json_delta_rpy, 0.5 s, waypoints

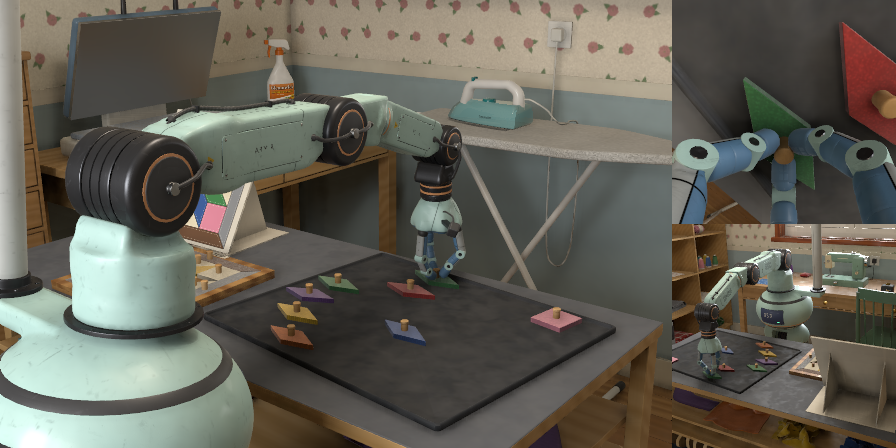R 707 70 811, 5 1 -100, -43 90 -1, 9, tips 0 -13 146, 11 6 146, -11 6 146. Base. Camera -623 -858 1413, 71 63 -30, 66 -75 -2

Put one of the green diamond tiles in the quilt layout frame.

{"arm": {"position": {"x": 0.0, "y": 0.5, "z": 6.3}, "grip": 0.00, "thumb": {"thumb_x": 0.0, "thumb_y": 6.2, "thumb_z": -2.2}, "index": {"index_x": -7.6, "index_y": -4.2, "index_z": -4.0}, "middle": {"middle_x": 7.3, "middle_y": -4.2, "middle_z": -3.1}}, "base": {"forward": 0.0, "left": 0.2, "turn_left": 0.0}}
